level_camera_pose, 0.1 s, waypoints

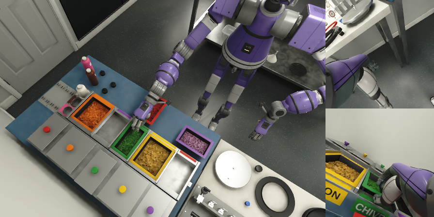R -92 947 366, -27 86 -43, -52 -51 -68, 27, tips 16 28 123, 23 70 125, 6 70 125, -10 40 66. L 626 1145 435, 12 97 22, 47 -25 85, 96, tips 15 12 123, 21 -106 124, 4 -106 125, -13 -107 122. Base. Camera 1894, 3 89 45, 100 -3 0
R477737341473586457448449432027t500500500i500500500m500500500r500500500 L657786359512597522547475585096t500500500i500500500m500500500r500500500 B500500500

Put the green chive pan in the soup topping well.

R477737342473586457447450431048t499478502 L656786359
